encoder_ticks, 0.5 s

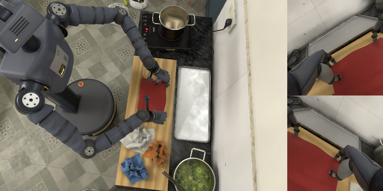R joints 57 30 -73 78 44 -50 52, 643 -109 786, -4 20 -98, 100 9 -3, 23, tips 15 20 124, 15 73 125, 7 44 74, -10 41 66, -21 40 59. L joints 65 29 -88 79 43 -48 69, 639 86 788, -3 -21 -98, -100 2 3, 24, tips 15 -20 125, 15 -73 126, 6 -43 74, -10 -40 66, -22 -39 59. Torso joints 681. Base. Camera 577 -389 2007, -4 30 -95, 99 14 1
2695,2394,1212,2933,2547,1483,2642,23,15,20,124,15,73,125,7,44,74,-10,41,66,-21,40,59,2791,2378,1050,2949,2533,1499,2828,24,15,-20,125,15,-73,126,6,-43,74,-10,-40,66,-22,-39,59,681,0,0,2048

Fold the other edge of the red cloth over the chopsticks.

2694,2388,1192,2912,2545,1508,2648,22,15,20,124,15,74,125,7,44,74,-10,41,65,-22,39,59,2776,2369,1048,2927,2523,1516,2827,23,15,-20,125,14,-72,126,6,-43,74,-10,-40,66,-21,-40,59,680,0,0,2048
